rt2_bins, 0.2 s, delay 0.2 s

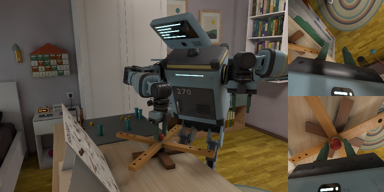R 547 21 95, 1 -3 -100, -98 19 -1, 46. L 377 323 214, 1 0 -100, -10 99 0, 44. Base. Camera 1341 469 482, -81 -54 -22, -55 84 -3

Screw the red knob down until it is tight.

0 128 128 128 128 130 190 149 128 128 128 128 128 128 154 128 128 128
